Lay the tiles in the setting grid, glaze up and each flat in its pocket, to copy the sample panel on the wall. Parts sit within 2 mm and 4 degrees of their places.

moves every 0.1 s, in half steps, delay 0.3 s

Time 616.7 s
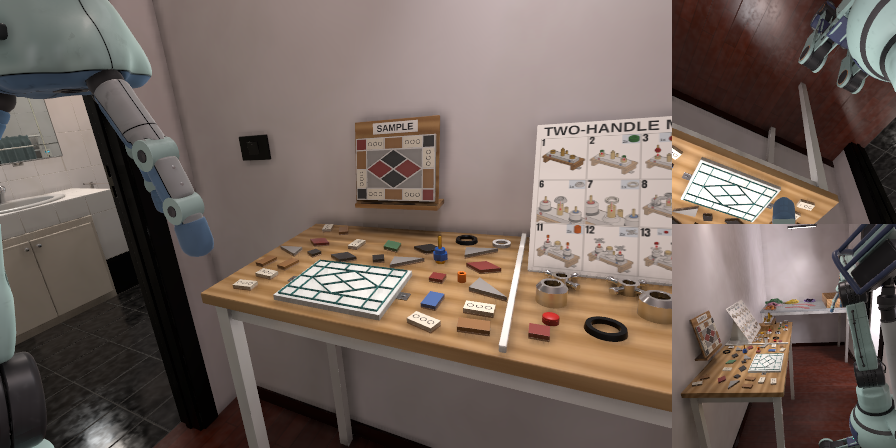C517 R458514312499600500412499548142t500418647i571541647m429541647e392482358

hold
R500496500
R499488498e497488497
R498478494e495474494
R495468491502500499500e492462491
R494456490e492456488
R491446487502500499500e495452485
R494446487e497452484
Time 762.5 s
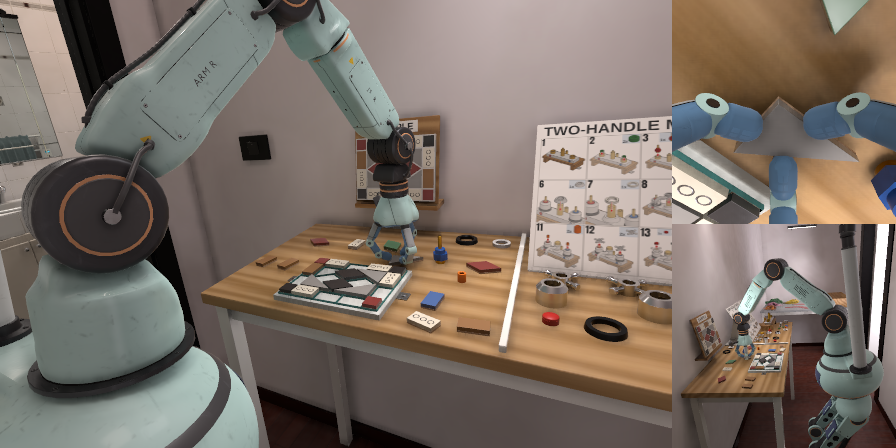C517 R525581440500600500598500480028t500478632i520510633m481510632e480456399

R394492478498508501500
R394502478500510503500
R402508481500510503500
R424518486
R451524489498504501500
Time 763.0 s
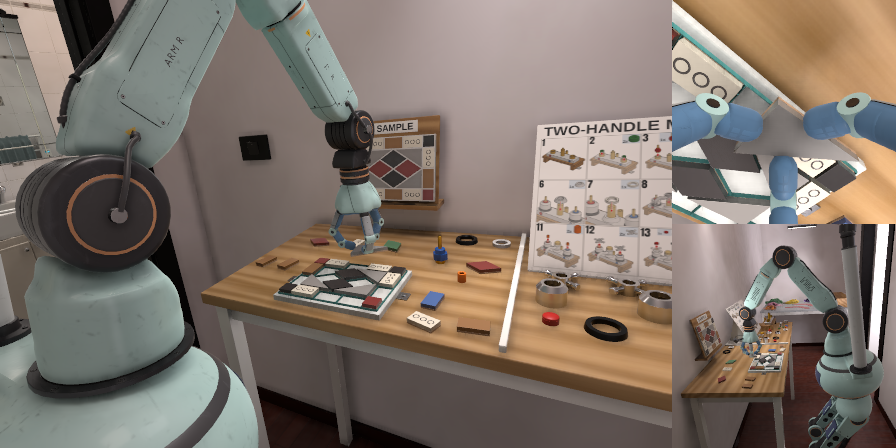C517 R502573435501600500596499473028t500478632i520510633m481510632e466443393

R476518494
hold
hold
hold
R504502502501502502500
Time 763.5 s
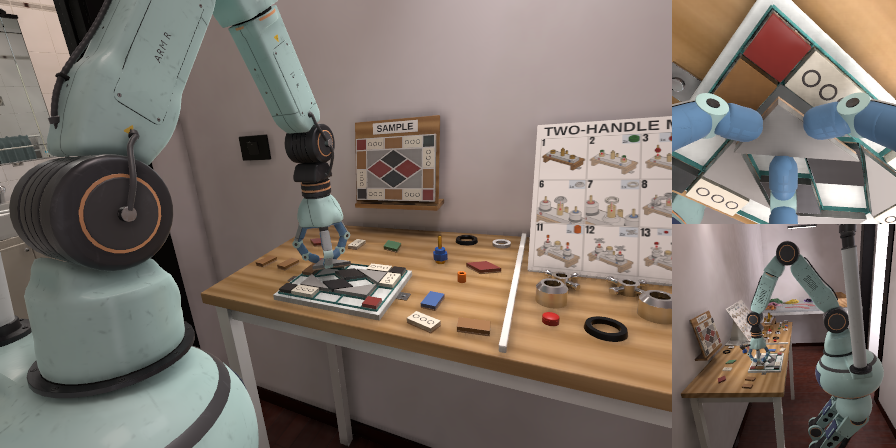C517 R485577431500600499595500468028t500478632i520510633m481510632e460441393

R505504503
R504506502
R500508500502500499500
R499510498
R499510498
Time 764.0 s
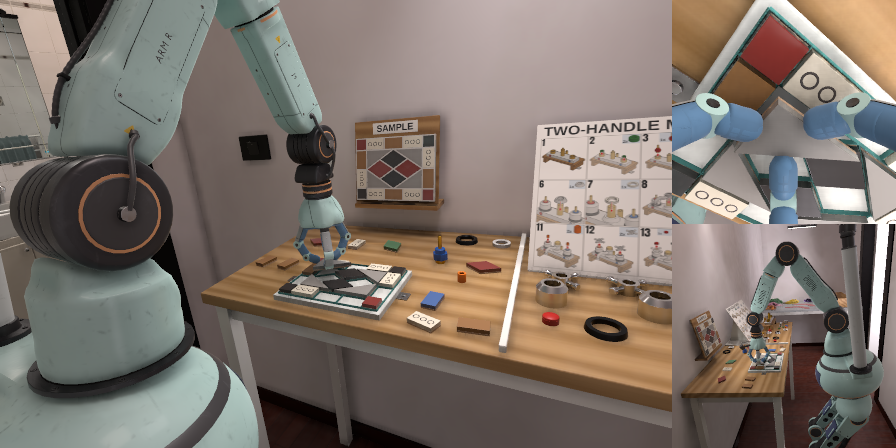C517 R486577432499600500594501467028t500478632i520510633m481510632e461441393

Rt500503499i492497496m506496497
R501502502
hold
hold
R499500498500498500500
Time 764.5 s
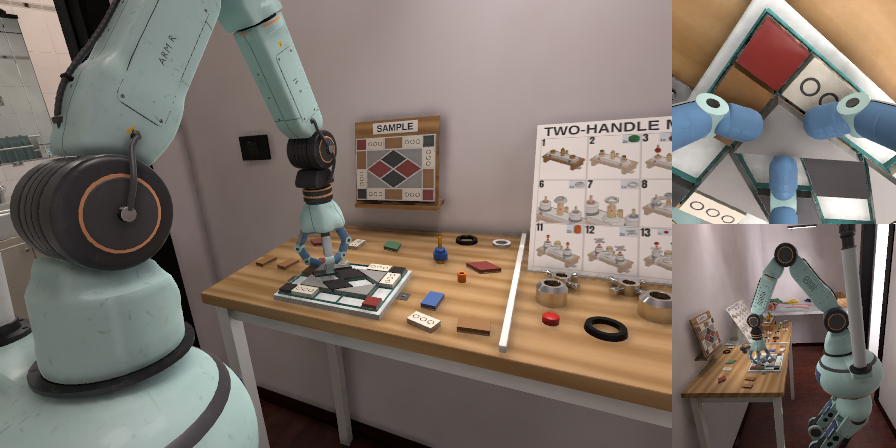C517 R486580432500600501594500467028t500478632i520510633m481510632e462442394

R497500500497496500500
hold
hold
hold
Rt500502499i496499498m504498498
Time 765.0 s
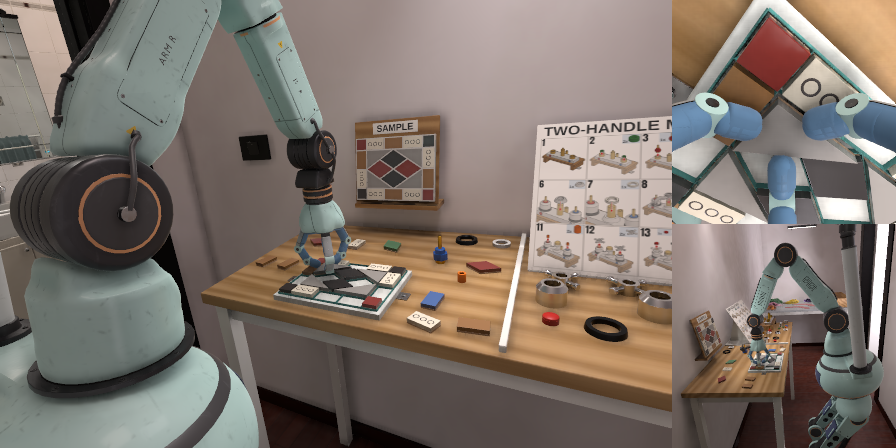C517 R486580432500600500595500468028t500477633i519510633m480510633e462442395

Rt500499500i499500500m501500500
Rt500498500i502501500m498501500
Rt500495500i504502500m496502500
Rt500496500i505503500m495503500
Rm497503500
Ri502502500
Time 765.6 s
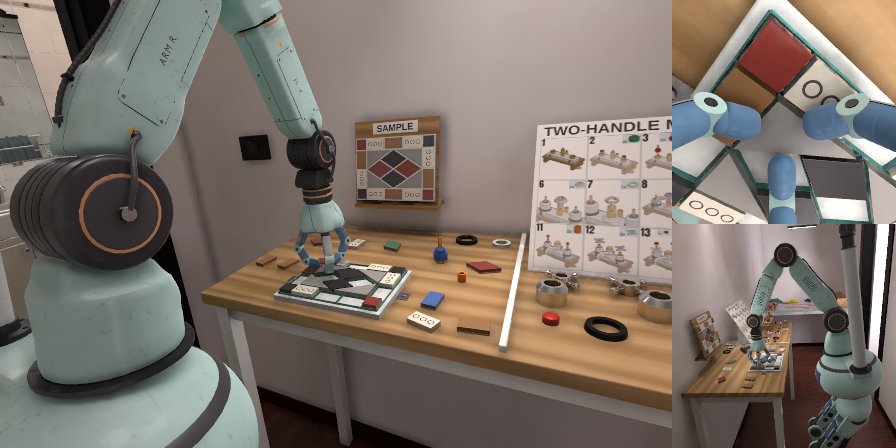C517 R486580432500600499595500468030t500476633i520510633m480510633e461442395

hold
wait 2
R497480515500494500500t500496500i504503500m496503500
R496462535500484500500t500493502i506504503m494504503
R495464565500474500500i506504503
R492478589500466500500t500497502
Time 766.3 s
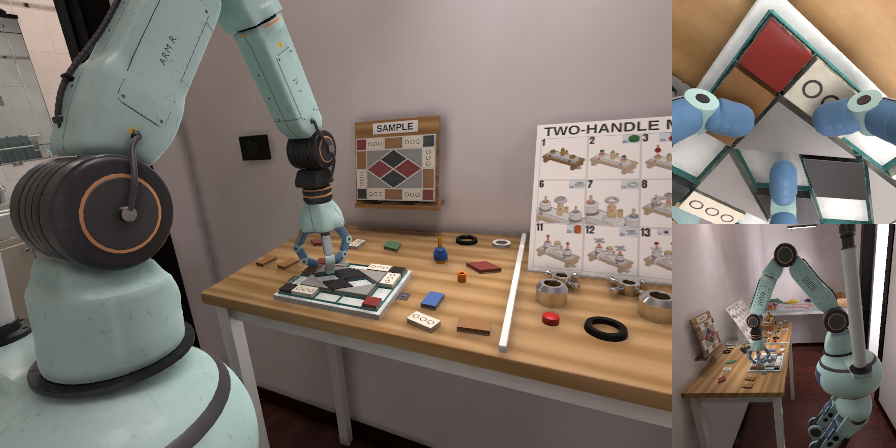C517 R486580432500600499595500468039t500472633i524513633m476513633e461442395

R490490601500462500500
R491498603501462502500
R489500604501462502500
R490502601503462500500
R491510600503462500500
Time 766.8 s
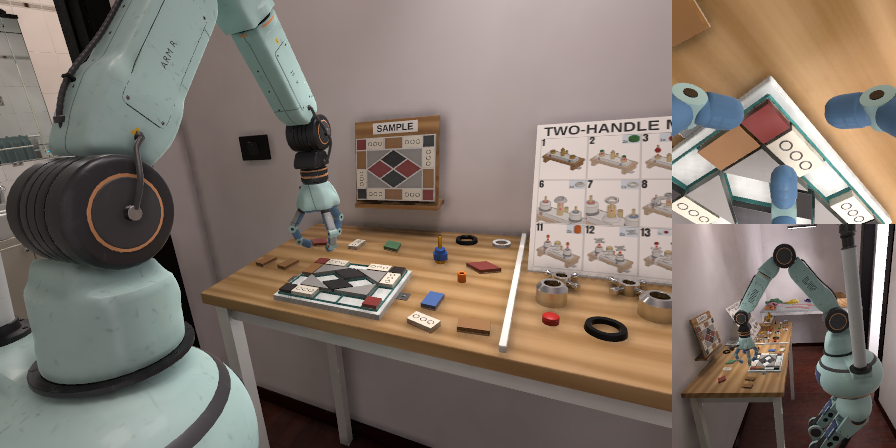C517 R484572450500600499600500493053t500466635i530517636m470517636e459444400

R493518590502466499500
R494528566502472499500
R496534538503482500500
R497524515503492500500
hold
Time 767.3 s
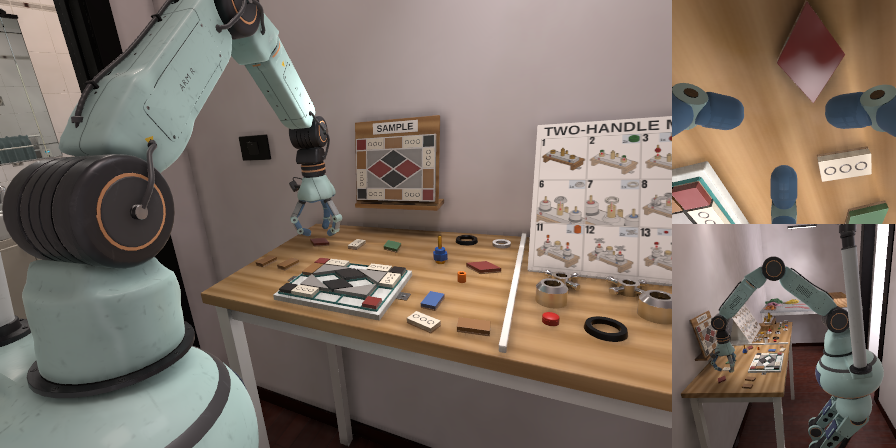C517 R482574477500600499596500528053t500466635i530518636m470517636e459457414

R500500500
R500500500500500500500
hold
hold
R500506500500498500500
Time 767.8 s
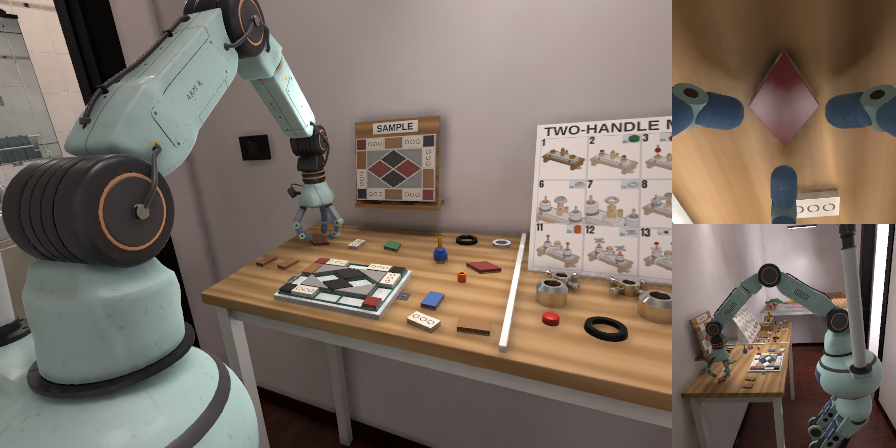C517 R481579483500600500593500536053t500466635i530518636m470517636e459463418

R498510501
R498516501
R500518500
R500516500
R500510500
hold
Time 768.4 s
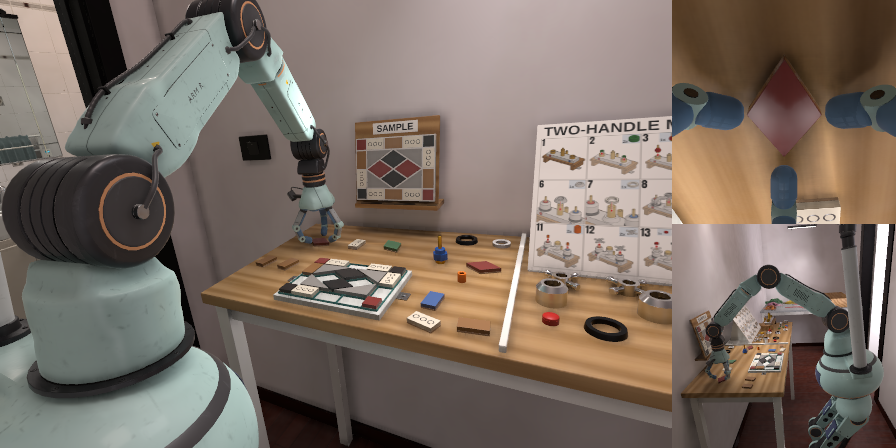C517 R481582483500600500593500537053t500466635i530518636m470517636e459464419

hold
hold
R500500500498500501500t500506498i496497497m504498497
hold
Rt500505498i496498497
Rt500497501i497498499m499501500
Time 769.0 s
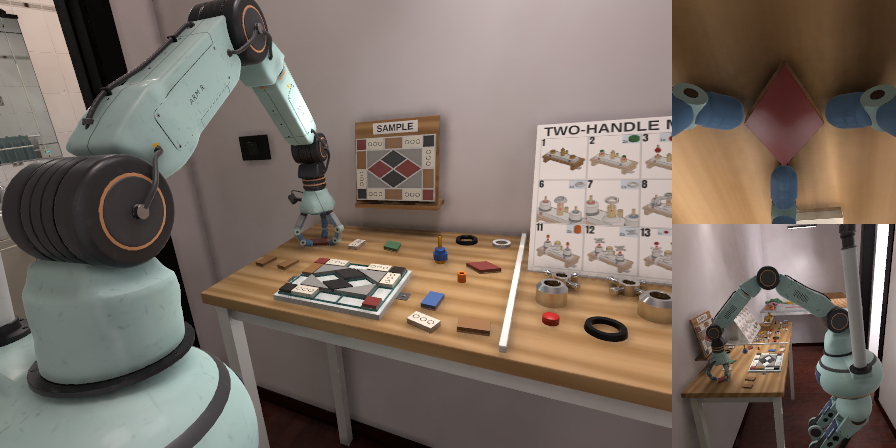C517 R481584483500600500593500537053t500466635i530518636m470517636e459465420

Rt500497501i499499500m501499500
Rt500501500i496498499m504498499
Rt500502499m504497498
Rt500503497i496498497m505497497
Rt500503497i495498497m505497497
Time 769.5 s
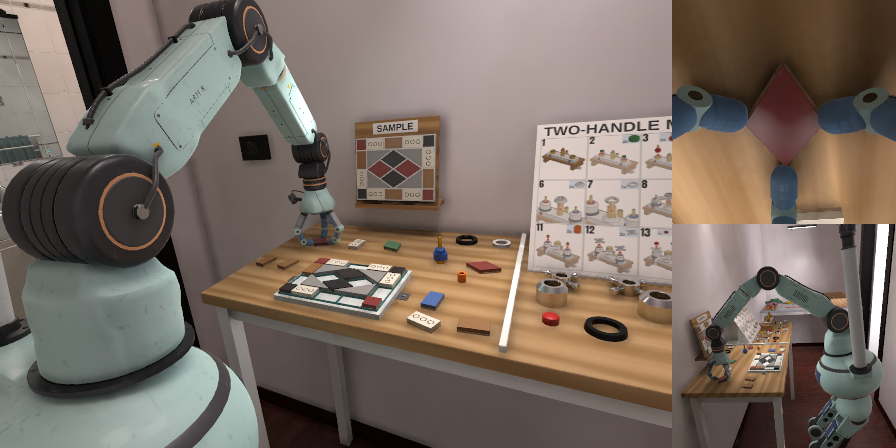C517 R481584483500600500593501537046t500469634i526515633m473515633e460465420

Ri496498498
Ri495498498
Rt500503499m506498498
Rt500504499i494497498m506497498
hold
Ri494497497
R500498497
R501478492500498500500
R503456479
R507450449500496500500
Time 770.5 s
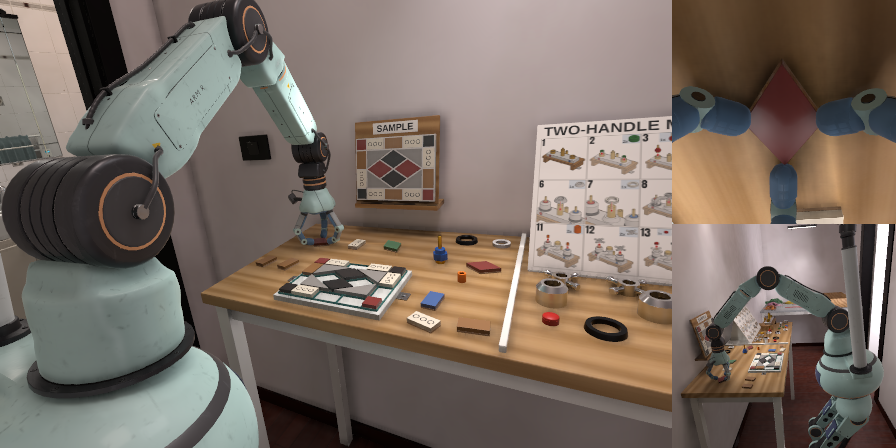C517 R481583483500600500593501537043t500470632i526514632m474514632e460465420

R509458421500494500500
R513474405500492500500
R513490396500492500500
R514498393499494498500
R514498393497494500500
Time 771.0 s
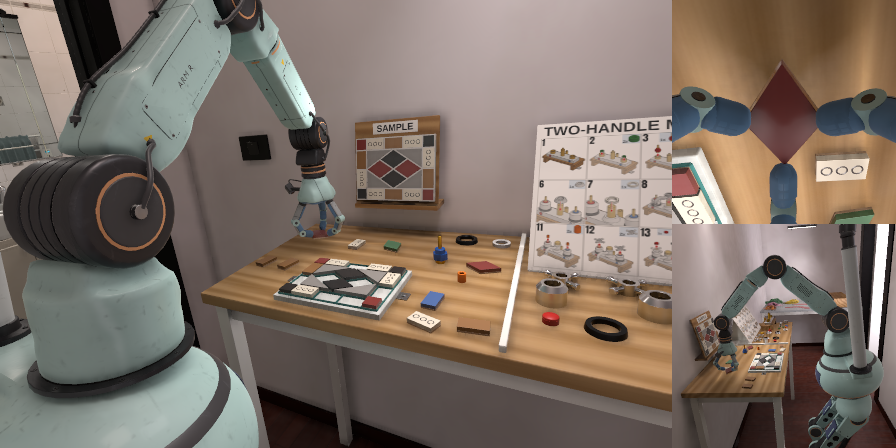C517 R482573470500600500591500541043t500470633i525514632m474514632e459454411

R514500390497494500500
R514500393500494500500
R513504399500494500500
R513508407497494500500
R510516428497496500500
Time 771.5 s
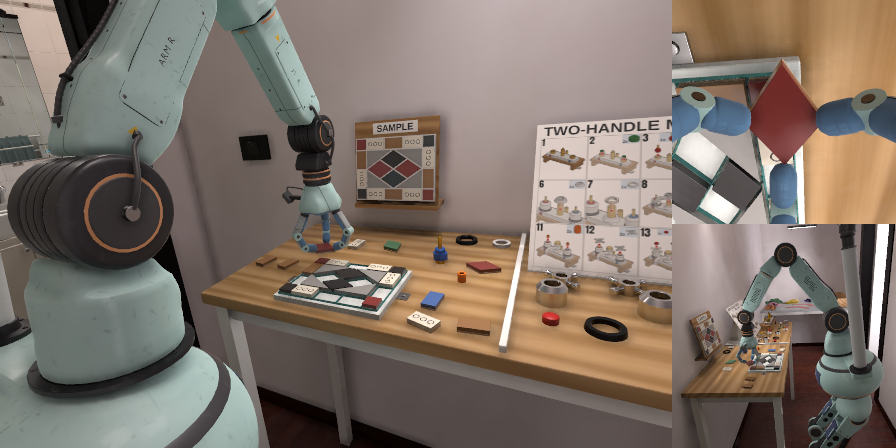C517 R486573440500600501588500547043t500470633i525514632m474514633e459442396

R505520454
R503514479499498498500
hold
Ri494496497m507498497
R500500500
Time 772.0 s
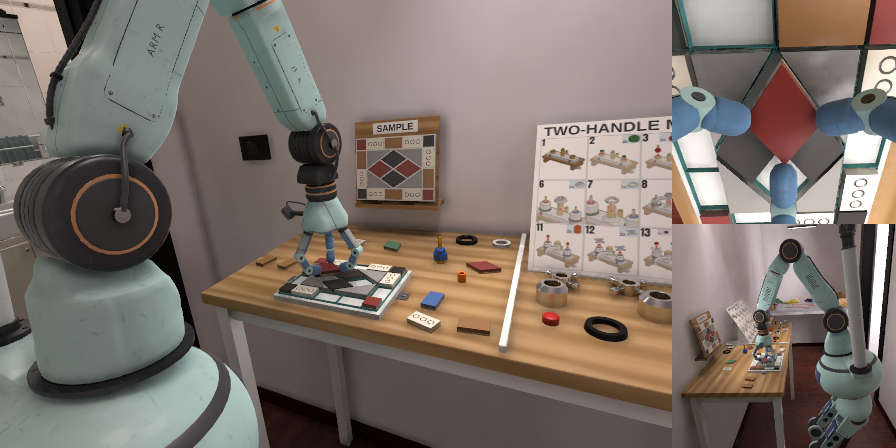C517 R488576421500600501587500550043t500470633i525514632m474514633e461438388

hold
R499504498498502501500
R497506500
R498508501
R500508500
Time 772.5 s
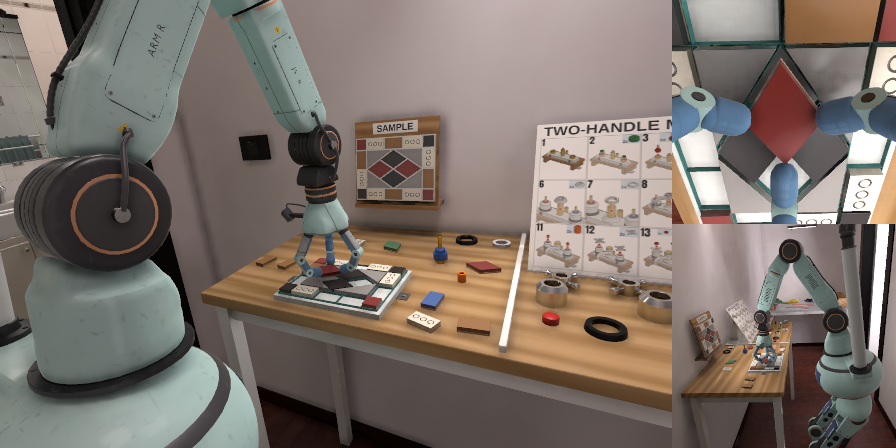C517 R488577421500600500586500550043t500470633i526514632m475515632e461438388

R500508500
R500510500
hold
hold
hold
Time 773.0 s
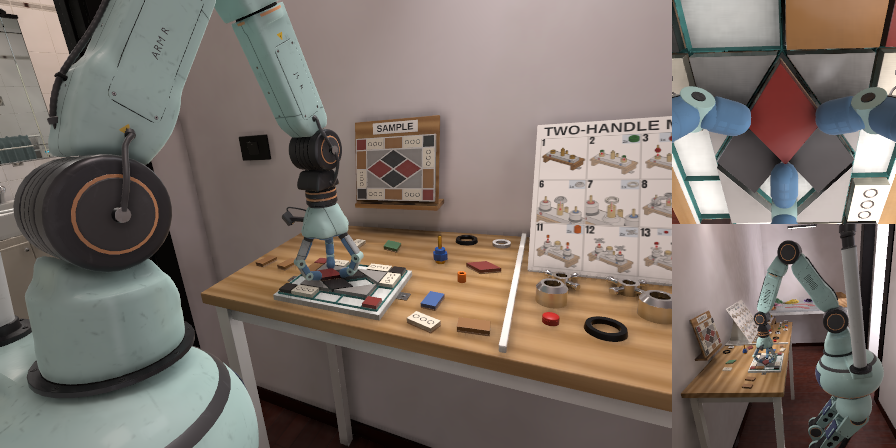C517 R488579421500600500587500550043t500470633i526514632m475515632e462440390

Rt500502499i494498497m504498498
Rt500501500i498499499m502499499
Rt500499500i501501500m499501500
Rt500497500i503502501m497502501
Rt500496501
Rt500497501
Rt500499501
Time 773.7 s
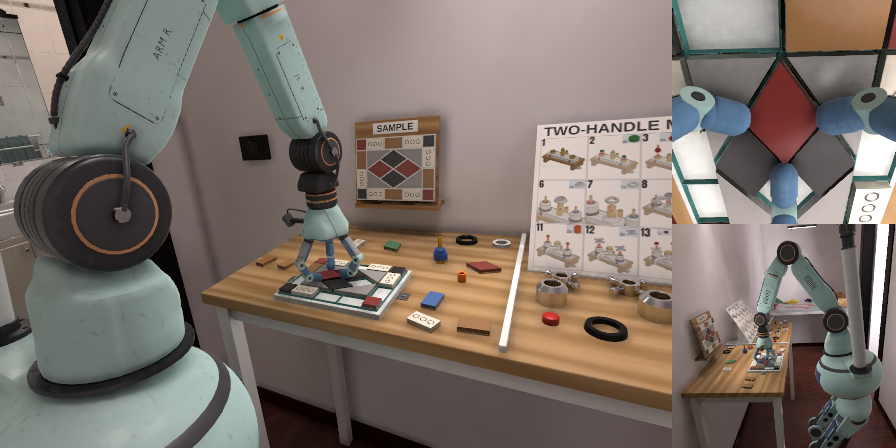C517 R488580421500600500587500550044t500470633i526514632m475515632e463440390

hold
Ri500501500
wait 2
R491482508500498500500t500505499i495498499m504497499
R477466520500494500500
R456466538500488500500
R438478553500484500500i497498500m503498500
R430488563500484500500m502499500
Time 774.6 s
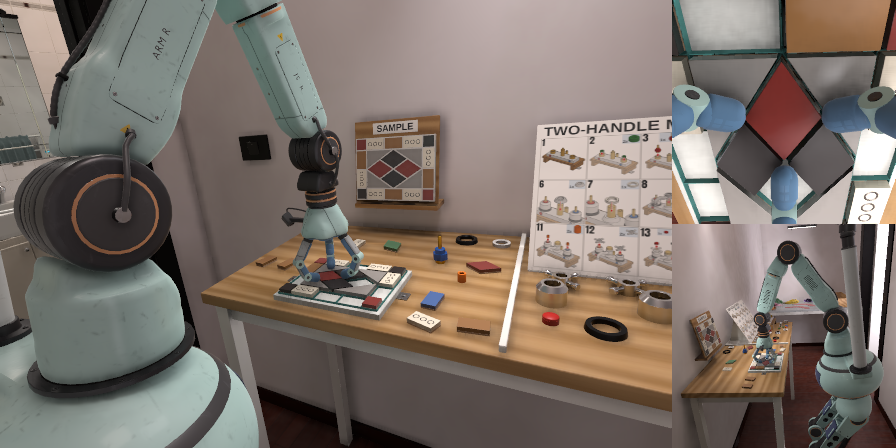C517 R487578421500600499586501550048t500468634i528516633m473516633e462439389

R427496565501484502500t500503500i500499500m501500500
R427500565501482502500t500502500i499499500m501500500
R425500567501482502500
R424500565501482502500
R427504563501482502500
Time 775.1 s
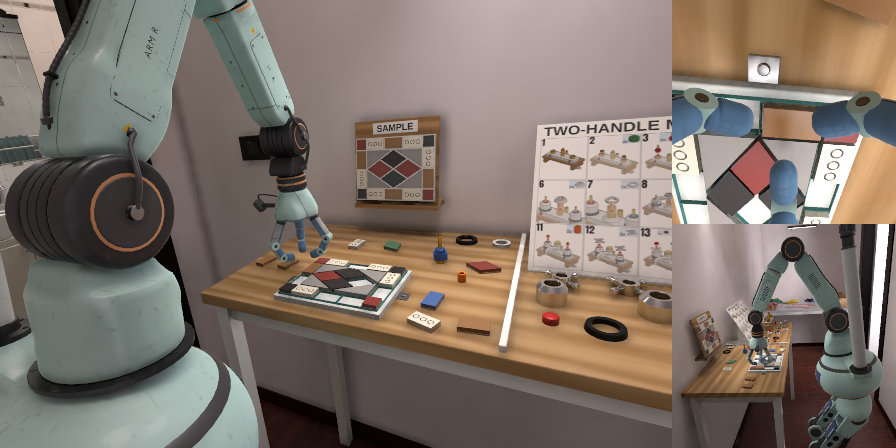C517 R471573435501600499579500562038t500472633i523513633m477513633e453438392

R432512562501484502500
R439520555501486502500
R458528537501488502500
R476532521501492502500
R491520508
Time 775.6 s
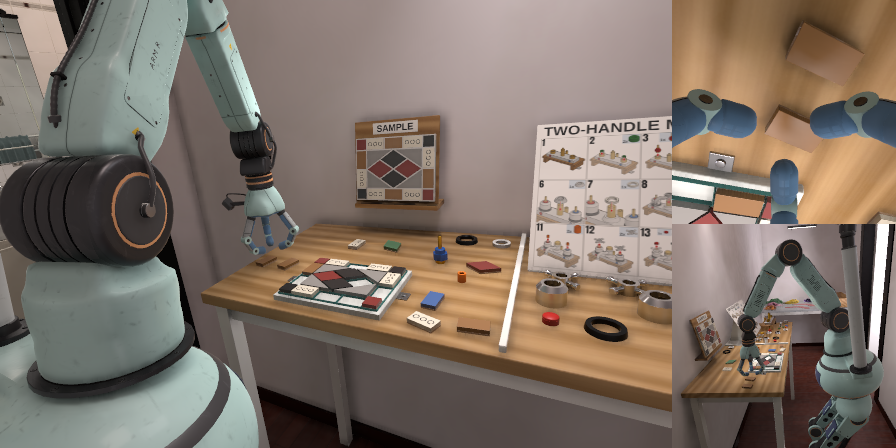C517 R452574453501600500567500574036t500474633i522513633m478513633e445442401

hold
hold
hold
R501506502500498500500
R501512502500496500500
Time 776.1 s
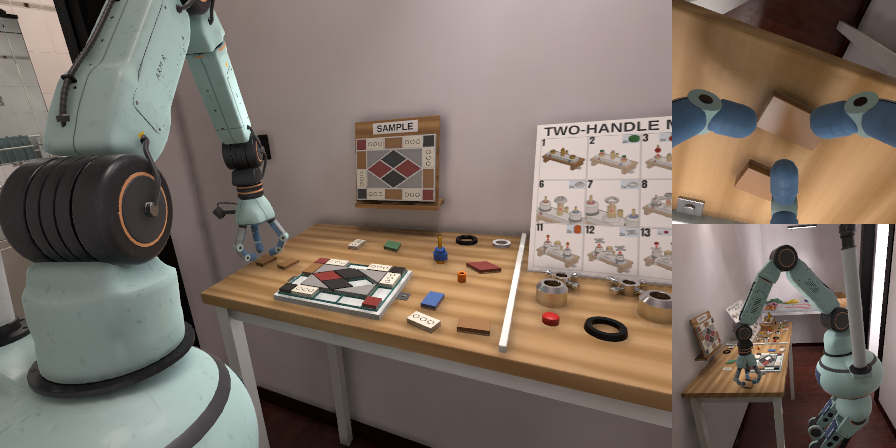C517 R445579458500600500563500578036t500474633i522513633m478513633e443447407

R501516502
R502518499
R502516499
R500510500
hold
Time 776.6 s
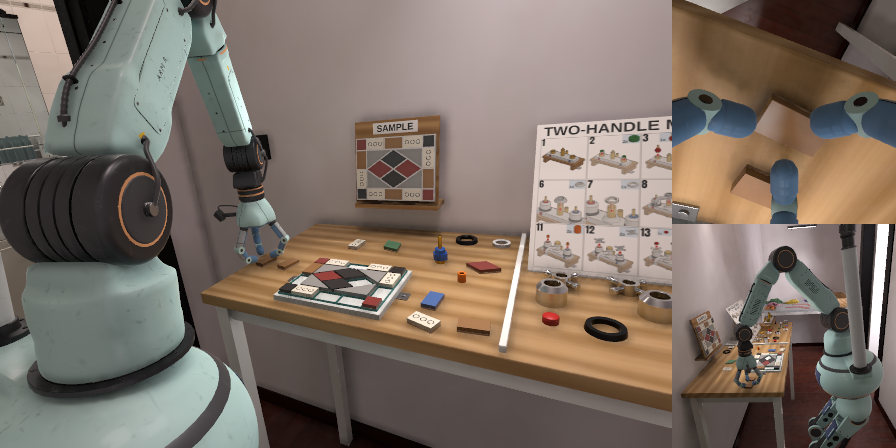C517 R446581459500600500562500579036t500474633i522513633m478513633e443448409

hold
hold
R499502498t500504500i496498500m504497500
hold
R500500500498500501500t500504500i496498500m504497500
Rt500504500i498499500m502499500
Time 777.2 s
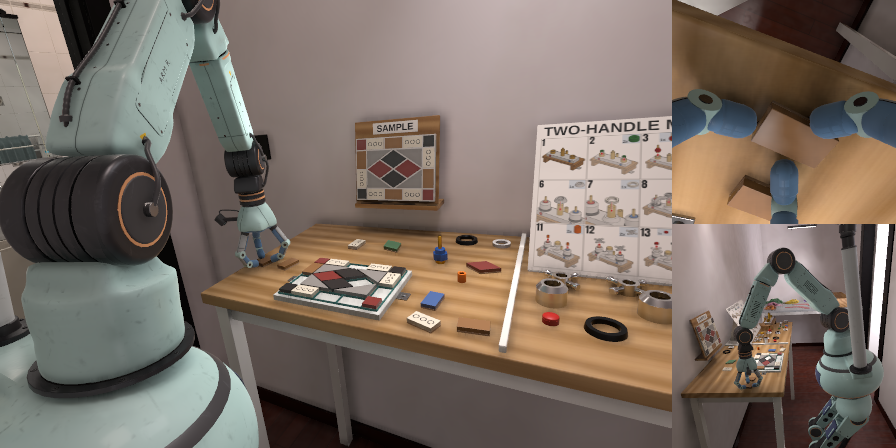C517 R446584459500600500562500579036t500474633i522512633m478513633e444449410

Ri500500499m500501500
Rt500499499i499500499m502500499
R500498500500502500500t500500498i495498497m505498497
R505480496500510500500t500502498i493496497m507496496
R510460494500518500500t500504498i492496496m508496496
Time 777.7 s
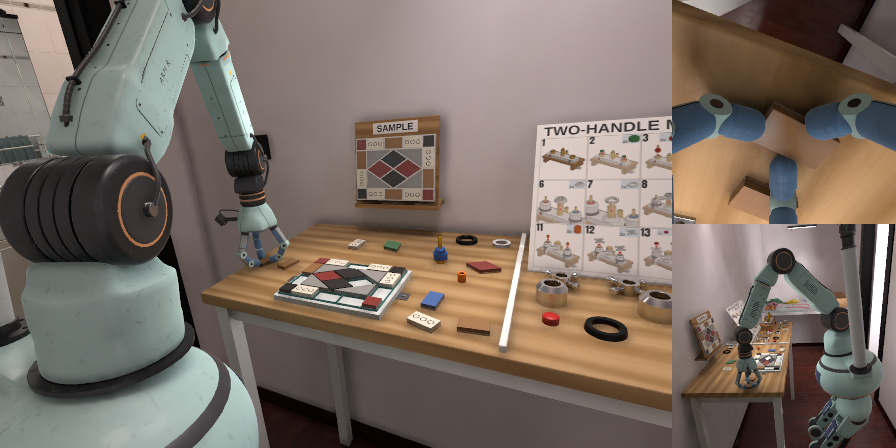C517 R446584458499600500562501579028t500479633i520511633m480511633e444449410

R524454488500526500500
R535462483500532500500
R546474479500536500500
R550482478499536498500
R551490477499536498500i491497496
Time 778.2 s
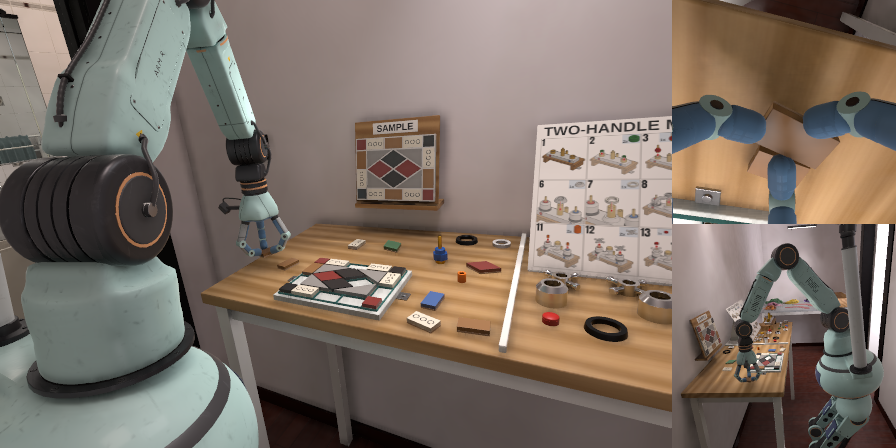C517 R449576456499600500573500568027t500480632i520510633m480510633e444445405

R553496476500536500500
R553500476500536500500
R553500476499534498500
R552500474499534498500
R552500474500536500500
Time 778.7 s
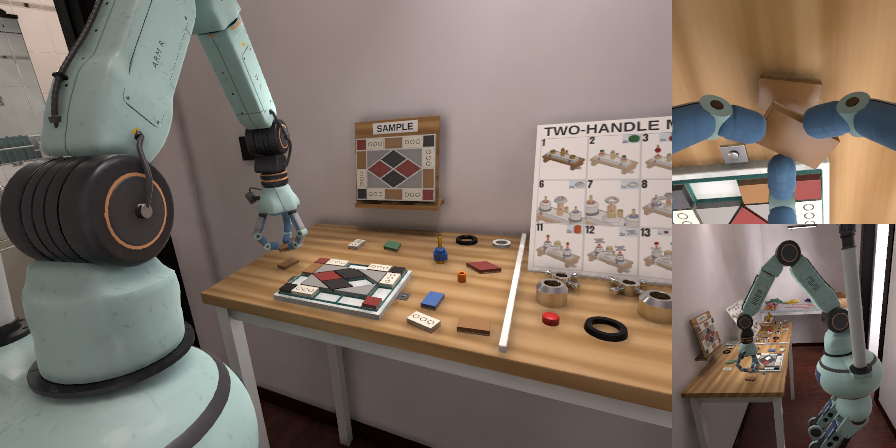C517 R463573450499600500592501539027t500480632i520510633m480510633e449442399

R553498476500536500500i491498495
R553498476499536498500
R553500476500536497500
R551500477502534499500t500502499
R550500475500534500500
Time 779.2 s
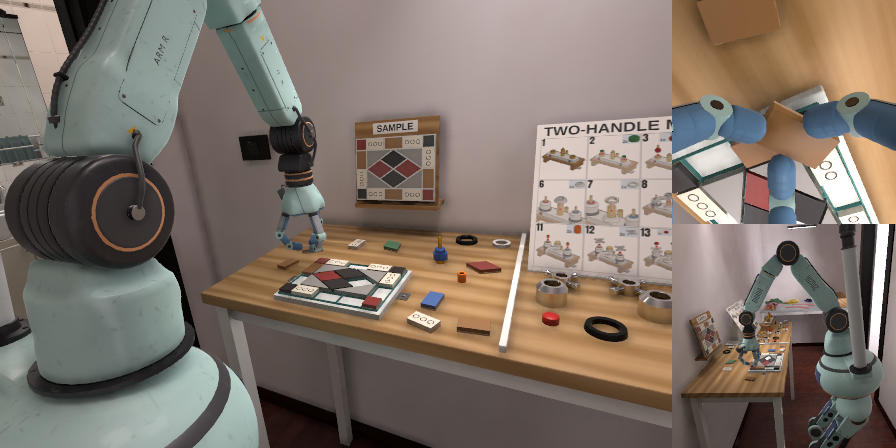C517 R477573443499600500600501507027t500480632i520510633m480510633e455441396

R552502474499536498500
R553506476499536498500
R552510474500534500500m509498496
R543518479500530500500
R531522484499524498500
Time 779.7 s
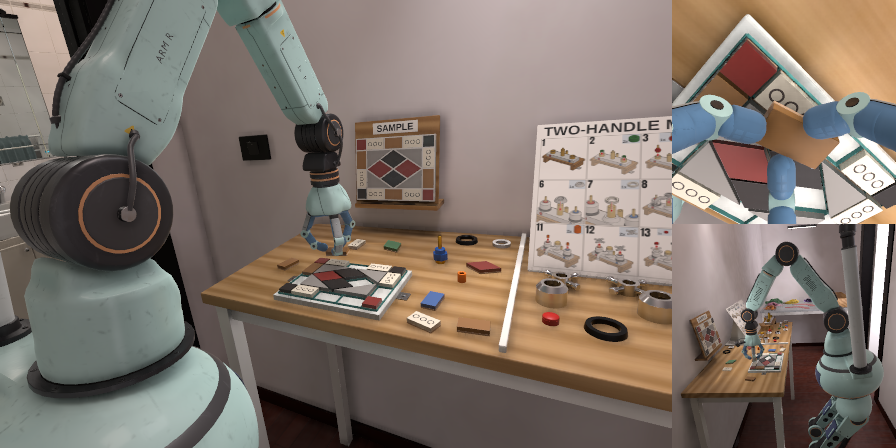C517 R491573437500600500596500473027t500480632i520510633m480510633e461441393

R516516491
R504506499502504499500
hold
hold
R500502500
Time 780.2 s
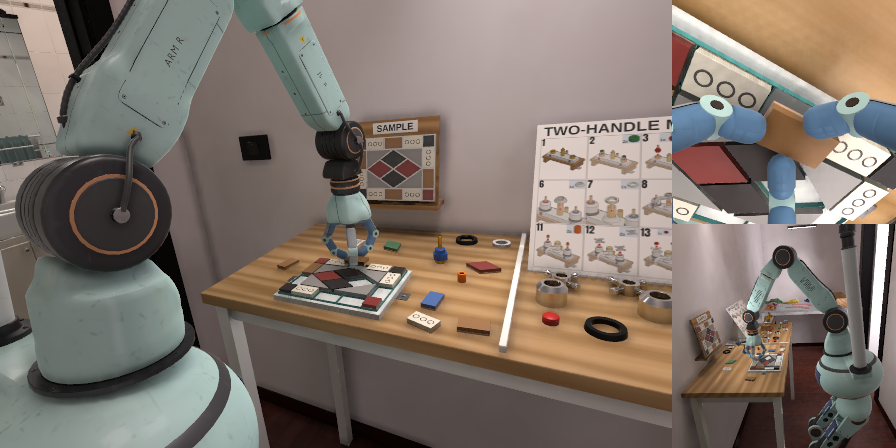C517 R500577432500600500589500454027t500480632i520510633m480510633e467444394

R501504502
R500506500498500501500
R500506500
R500508500
R500510500m509499496
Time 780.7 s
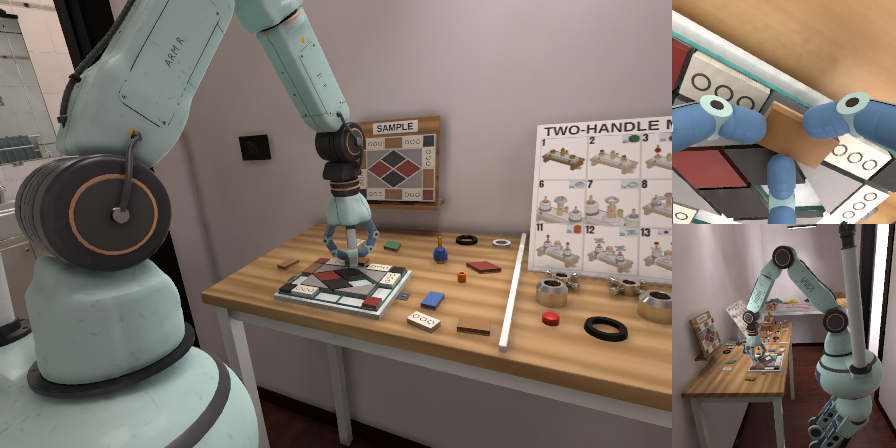C517 R500578433500600500588500453027t500480632i520510633m480510633e467444394

R500508500
hold
hold
hold
Rt500501500i495499498m505499498
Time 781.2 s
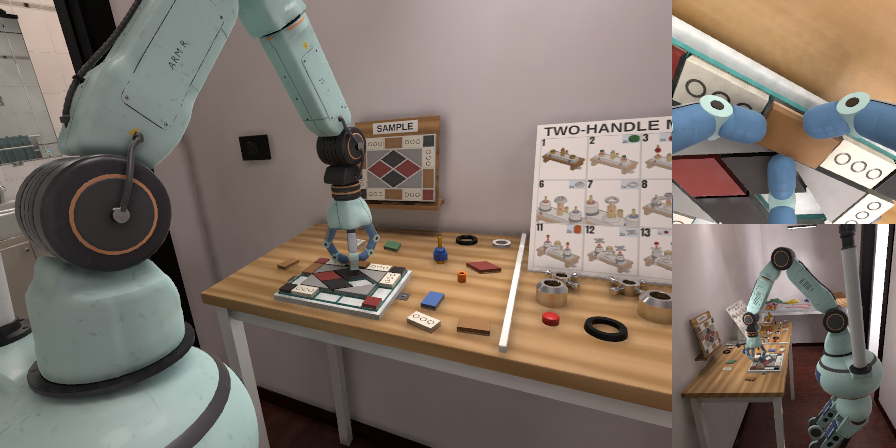C517 R500580433500600500588500453027t500480632i520510633m480510633e468446395

Rt500499500i499500500m501500500
Rt500498500i502501500m498501500
Rt500495500i504502500m496502500
hold
Ri503502500m497502500
Rt500498500i501502499
Rm500501499
Rt500499501
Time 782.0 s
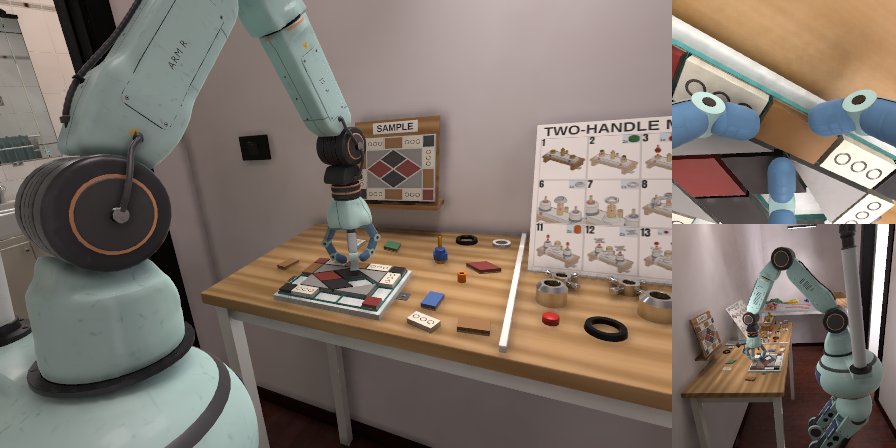C517 R500580433500600500588500453035t500475632i523512633m477512633e468446395

hold
Rm500501500
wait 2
R500486506500490500500t500494500i504503500m495503500
R500472513500480500500
R501472523500472500500
R502480530500466500500
R502486536500462500500
R503490537500462500500
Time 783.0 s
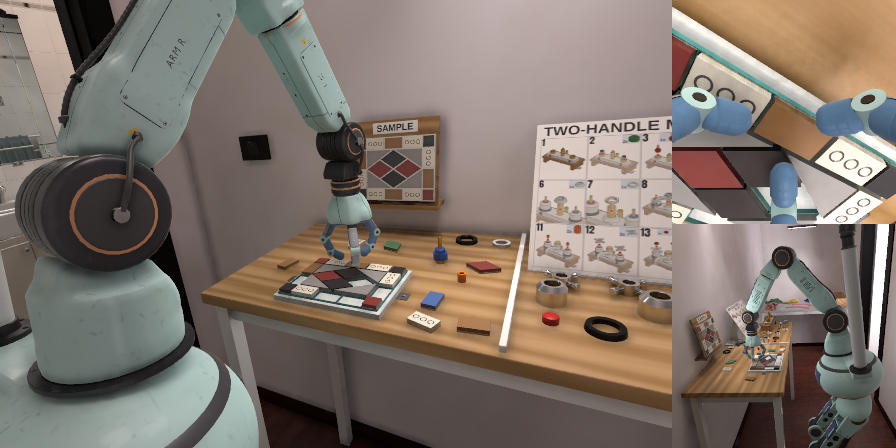C517 R500577434500600500592500460045t500469633i526515632m474515633e467444394

R503494537500462500500
R502496536500462500500
R502498536500462500500
R501498538502462499500
R501500538502462499500
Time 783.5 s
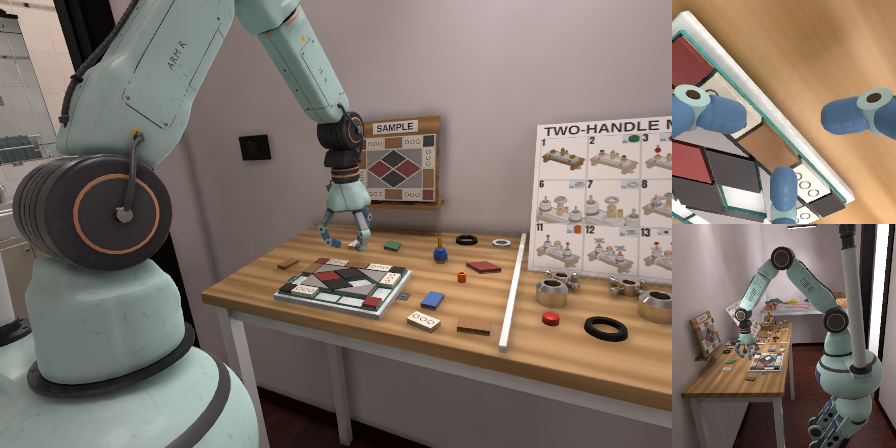C517 R501573443500600500600500493048t500468633i527516632m472516633e466446397

R503500537500462500500
R503500537500462500500
R502502536500462500500
R503502537500462500500
R503504537500462500500
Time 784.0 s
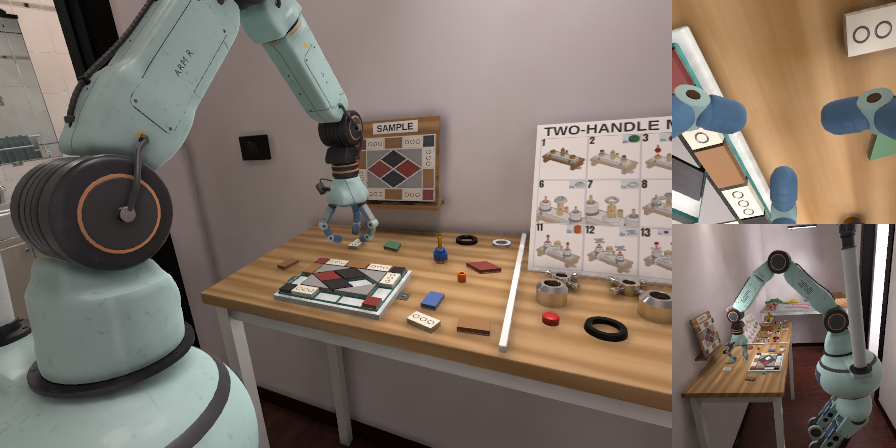C517 R501572453500600500596500529048t500468633i527516632m472516633e467450402

R503506537502462499500
R502508536502464499500
R500512534500464500500
R500516531500462500500
R502524524502468499500
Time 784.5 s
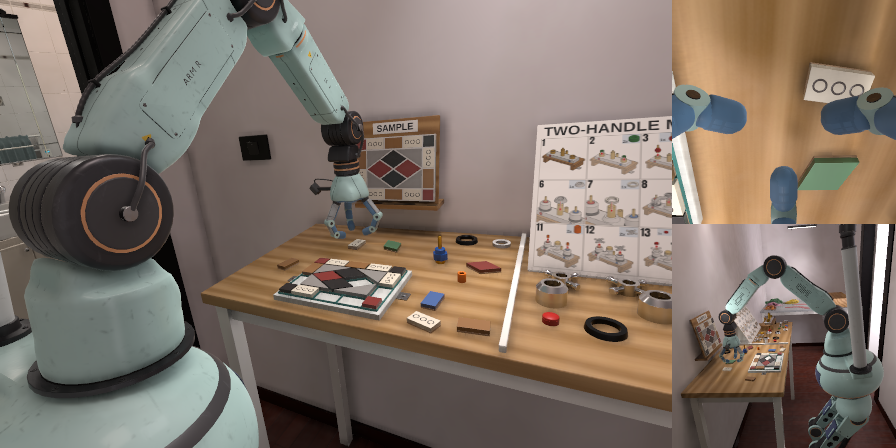C517 R502573463500600499579500561048t500468633i527516632m472516633e468455407

R500528516502474499500
R499516508500484500500
R500506503
hold
hold
